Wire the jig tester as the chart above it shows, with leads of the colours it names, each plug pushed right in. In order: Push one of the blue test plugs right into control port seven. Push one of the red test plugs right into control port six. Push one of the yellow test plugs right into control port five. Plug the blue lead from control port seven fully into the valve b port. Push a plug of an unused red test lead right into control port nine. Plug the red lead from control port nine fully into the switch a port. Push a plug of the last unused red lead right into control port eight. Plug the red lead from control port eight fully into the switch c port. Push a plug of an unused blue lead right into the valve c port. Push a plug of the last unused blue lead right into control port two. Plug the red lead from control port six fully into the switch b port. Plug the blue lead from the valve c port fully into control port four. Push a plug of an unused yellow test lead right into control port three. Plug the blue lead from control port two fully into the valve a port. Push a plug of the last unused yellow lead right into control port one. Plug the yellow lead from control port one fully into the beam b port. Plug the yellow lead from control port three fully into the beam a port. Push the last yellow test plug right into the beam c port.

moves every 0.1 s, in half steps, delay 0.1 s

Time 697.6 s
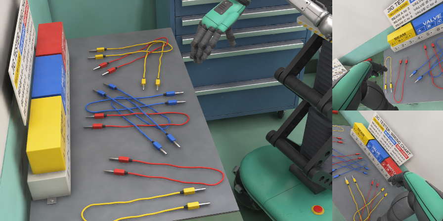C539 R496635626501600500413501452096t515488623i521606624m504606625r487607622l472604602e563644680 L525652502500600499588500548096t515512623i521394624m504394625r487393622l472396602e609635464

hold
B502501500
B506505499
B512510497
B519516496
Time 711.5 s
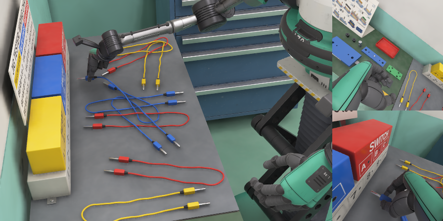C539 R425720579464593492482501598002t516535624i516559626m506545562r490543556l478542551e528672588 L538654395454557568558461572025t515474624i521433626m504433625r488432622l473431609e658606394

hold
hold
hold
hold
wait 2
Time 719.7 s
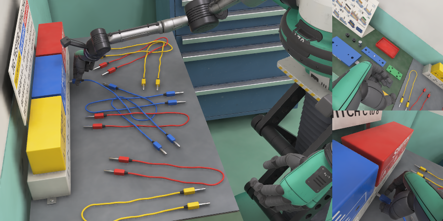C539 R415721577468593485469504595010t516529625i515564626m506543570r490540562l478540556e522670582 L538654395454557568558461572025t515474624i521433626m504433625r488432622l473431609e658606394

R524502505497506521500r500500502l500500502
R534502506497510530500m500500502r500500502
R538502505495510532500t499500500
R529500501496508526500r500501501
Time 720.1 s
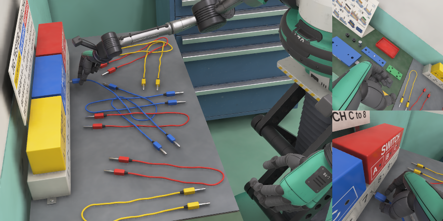C539 R419721578453587486473501596010t516529625i515564626m506543574r490539565l478539559e528673587 L538654395454557568558461572025t515474624i521433626m504433625r488432622l473431609e657606394

Rr500501501
hold
Rt500502500i500499500
Rt500506500i501494500
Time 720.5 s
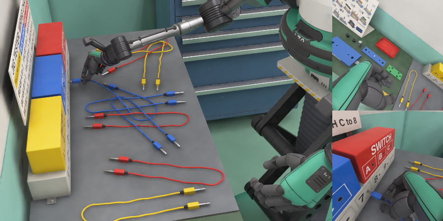C539 R421721578446583486475500597010t515529625i515564626m506543574r490540566l478539559e534675591 L538654395454557568558461572025t515474624i521433626m504433625r488432622l473431609e658606394

hold
Rt500506500i501494500
Rt500506500i500494500
Rt500506500i500494500
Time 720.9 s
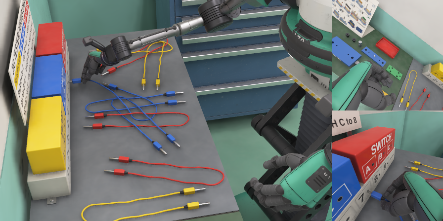C539 R421721578446583486475500597000t515536625i516557626m506543574r490540566l478539559e534675591 L538654395454557568558461572025t515474624i521433626m504433625r488432622l473431609e658606394

Rt500506500i501494500
R498500500t501504499i501495499
R496500499t501510497i502489497m500500499r500500499l501500499
R491500498t501511496i502489496m500500497r500500497l501500498
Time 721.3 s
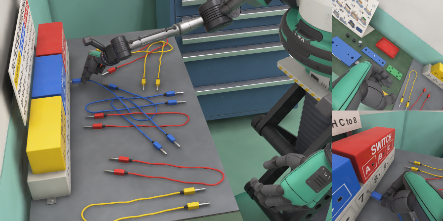C539 R421721578446583486475500597000t515538625i516555626m506543574r490540566l478539559e534674591 L538654395454557568558461572025t515474624i521433626m504433625r488432622l473431609e658606394

R487500497l501500497
R483500496m500500497r500500497
R483500496i501490497m500500497r500501498l500501498
R480500495r500501498
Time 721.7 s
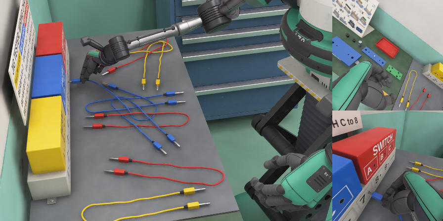C539 R420721578446583486476500597000t513538625i517553626m506543571r490540563l479539556e533674590 L538654395454557568558461572025t515474624i521433626m504433625r488432622l473431609e657606394

R476502494
R476502494
R471502493
R469502491
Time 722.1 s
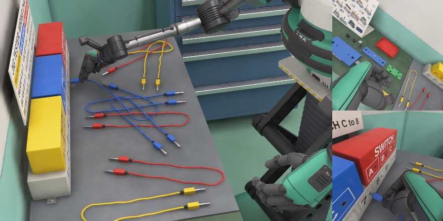C539 R418720578446583486476500597000t513539625i517551626m506543569r490541561l479540555e530674587 L539654395454557568558461572025t515474624i521433626m504433625r488432622l473431609e658606394

R476502494
R480502493
hold
hold
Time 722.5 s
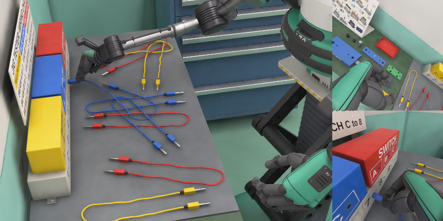C539 R417720578447583487476500597000t513539625i517551626m506543569r490541561l479540555e529674586 L539654395454557568558461572025t515474624i521433626m504433625r488432622l473431609e657606394

hold
R495502497t503510497r500500499
R506498501500498500500t502504498i500499499m500500501r500500501l500500501
R509500502t502494499i499509500m500500504r500500502l500499502
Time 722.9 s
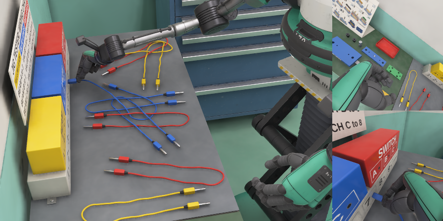C539 R417720578446583486475500597000t514540624i517551626m506543569r490541561l479540555e530674587 L539654395454557568558461572025t515474624i521433626m504433625r488432622l473431609e658606394

R509498502t501487500i499515500m500500505r500498503l500499504
R518484500i499516500r500499503e510492522
R530464495498502500500i499510500
R543462473498506500500m500500501r500500502
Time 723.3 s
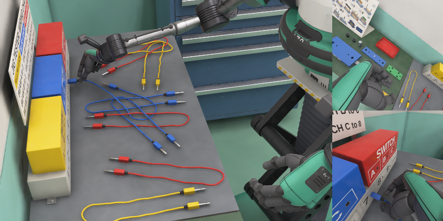C539 R420718577447583486475500597011t515529624i516566625m506543574r490540565l479539559e531674590 L538654395454557568558461572025t515474624i521433626m504433625r488432622l473431609e657606394

R550470445498512500500i499500500r500500501
R553484421498514500500t500499500
R551492412498516500500
R550496408498516499500e495526454
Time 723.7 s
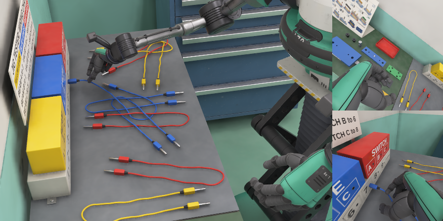C539 R430713566445583489482501598013t515527624i515567625m506543574r490540566l479539559e535676590 L538654395454557568558461572025t515474624i521433626m504433625r488432622l473431609e658606394

R547498406498516499500e491524447
R547502406498516500500e492524440
R545510407498516500500
R537524415498516500500
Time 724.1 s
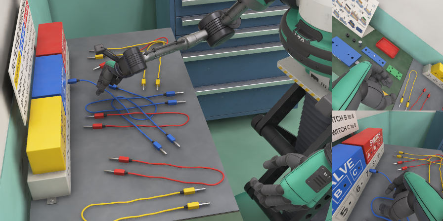C539 R439713548444583495494502600013t515527624i515567625m506543574r490540566l479539560e534681580 L538654395454557568558461572025t515474624i521433626m504433625r488432622l473431609e658606394

R524538428498514500500
R508546457500510498500
R496544483
R493530498500502500500
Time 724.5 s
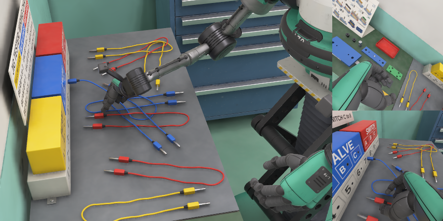C539 R443720536444583499503502600013t515527624i515567625m506543574r490540566l479539560e534685567 L538654395454557568558461572025t515474624i521433626m504433625r488432622l473431609e658606394

hold
hold
hold
hold
hold
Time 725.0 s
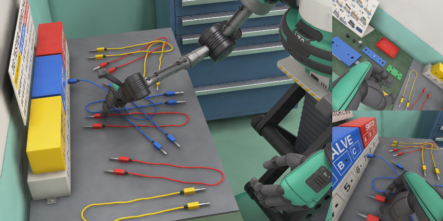C539 R442723536444583500503503600013t515527624i515567625m506543574r490540566l479539560e534685565 L538654395454557568558461572025t515474624i521433626m504433625r488432622l473431609e658606394

R497502503499498496500
R491502504500496490500
R489502505499496488500
R488504503500496490500
R488506503502496489500
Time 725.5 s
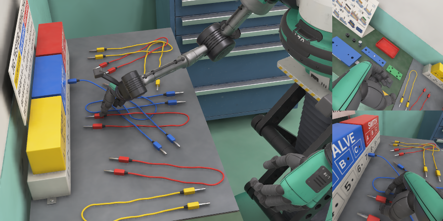C539 R441724536448586498501503600013t515527624i515567625m506543574r490540566l479539560e532685565 L538654395454557568558461572025t515474624i521433626m504433625r488432622l473431609e658606394

R488504503502496489500
R488504503499496488500
R490506502499496488500
R490506502502494489500
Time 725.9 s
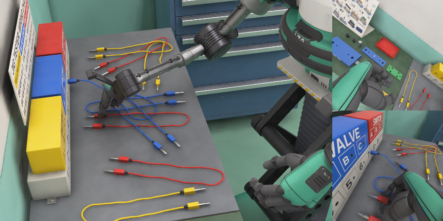C539 R439725537455589497499503600013t515527624i515567625m506543574r490540566l479539560e530683564 L538654395454557568558461572025t515474624i521433626m504433625r488432622l473431609e658606394

R493508504502494489500
R495508503500496490500
R498510500500498492500
R500512500
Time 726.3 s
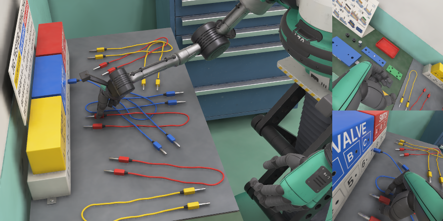C539 R438727538462592496496503600013t515527624i515567625m506543574r490540566l479539560e528682563 L538654395454557568558461572025t515474624i521433626m504433625r488432622l473431609e658606394

R500512500
R501510504
R501508504
hold
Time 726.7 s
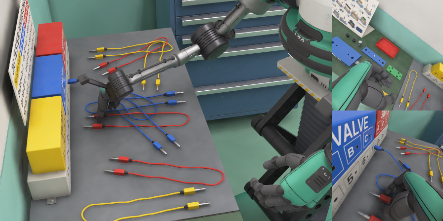C539 R438729538464593496495503600013t515527624i515567625m506543574r490540566l479539560e528682562 L538654395454557568558461572025t515474624i521433626m504433625r488432622l473431609e658606394

R500504502
Ri500501500
hold
hold
Rt500505500i500497500
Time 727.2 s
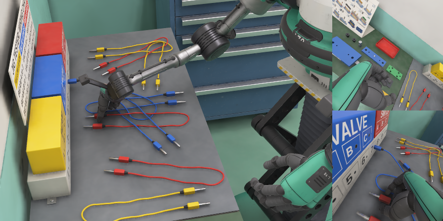C539 R438729538464593496495502600013t515527624i515566625m506543574r490540566l479539560e528682562 L538654395454557568558461572025t515474624i521433626m504433625r488432622l473431609e658606394

hold
Ri500496500
Rt500504500i500496500
Rt500504500i501495500
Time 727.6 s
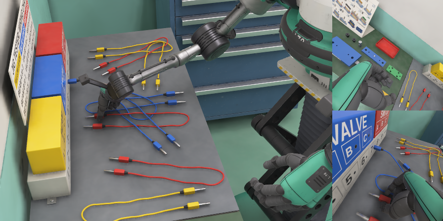C539 R438729538464593496495502600007t515531624i515564625m506543574r490540566l479539560e528682562 L538654395454557568558461572025t515474624i521433626m504433625r488432622l473431609e657606394

Rt500504500i501495500
Rt500504500i501494500
Ri500494500
Ri500495498
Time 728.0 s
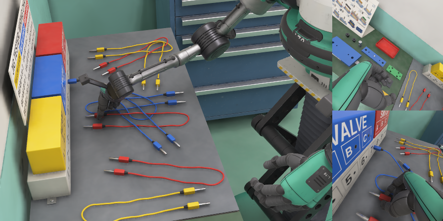C539 R438729538464593496495502600003t515535625i516561627m506543574r490540566l479539560e528682562 L538654395454557568558461572025t515474624i521433626m504433625r488432622l473431609e658606394

Rt501510497i502487496m500500498r500501499l500500499
Rt501517494i503481493m500500497r500500497l501500497
Rt501520493i503480493
Rm500500497r500500497
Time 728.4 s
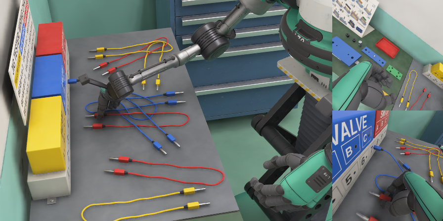C539 R438729538464593496495502600001t515536624i516560626m506543572r491540564l479539558e528682562 L538654395454557568558461572025t515474624i521433626m504433625r488432622l473431609e658606394

Rm500500497r500500497l501500498
Rm500500497l500500498
Rm500500497r500500497l500500498
Rm500500497r500500497l500500498
R501500498
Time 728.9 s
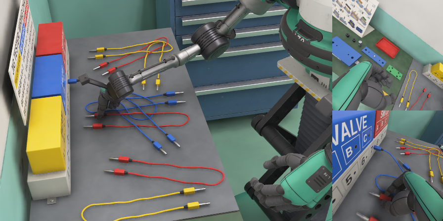C539 R438729538464593496495502600000t515536624i515559626m507544569r491540560l479539555e528682562 L538654395454557568558461572025t515474624i521433626m504433625r488432622l473431609e658606394

R506482499m500500497r499501498l500501498e499496513
R510462506
R509446527500498500500t502513496i503486495m500500497r499501498l500501498
R506446550502494500500t501512496i502487496m500501498r500501499
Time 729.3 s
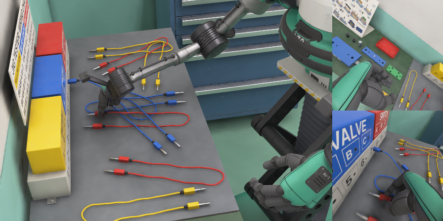C539 R439726538464593496495502600000t515536625i516559626m507544565r490540558l479540553e528681564 L538654395454557568558461572025t515474624i521433626m504433625r488432622l473431609e658606394

R495462573502492501500t502514495i503486495m500501498l500501499
R483484584502492501500t501512496i502487496r500502499l500501499
R471500583502492500500t501509497i501490497
R464508571502492500500e494482534
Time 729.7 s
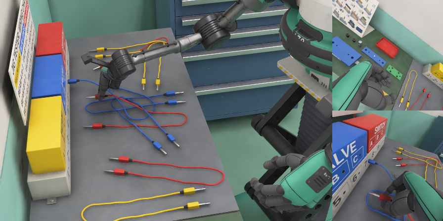C539 R438718551464593495490501600001t515536625i516559626m507545563r490541557l478541551e530680575 L538654395454557568558461572025t515474624i521433626m504433625r488432622l473431609e658606394

R459516543e484484512
R463518515502498501500t501512496i502488496
R477512499t501513496i502486495
R491502498t501515495i502485494r500501500
